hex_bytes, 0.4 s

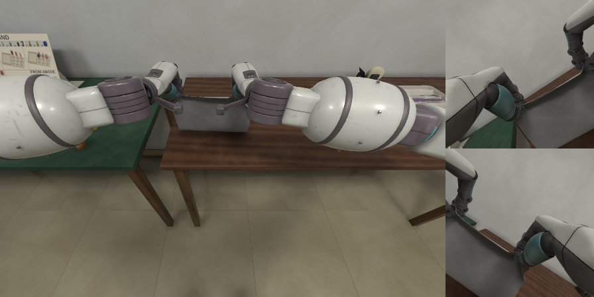R 49 316 530, -7 81 58, -8 -58 81, 0, tips 22 49 154, 29 66 156, 6 62 155. L -154 313 531, 6 81 58, -9 58 -81, 0, tips 20 -46 153, 30 -62 155, 6 -59 154. Base. Head 0 49. Camera 1320, 0 75 66, 100 0 0

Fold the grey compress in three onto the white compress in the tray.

7DEA7777F858802802FFB8008008008008008008008008007D658477E7A17F9804FFD8007FA8007FF8077FE800800800800800800800800
